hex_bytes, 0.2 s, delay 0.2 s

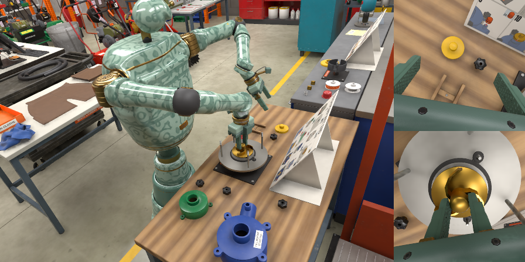R 98 754 951, 0 100 0, 77 0 64, 27. L 252 696 1189, 49 86 -17, -31 0 -95, 110. Base. Camera 1717, -8 57 82, 99 13 0

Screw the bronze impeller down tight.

8008008007FD7FCD8DD7D800800800800800800000800800800
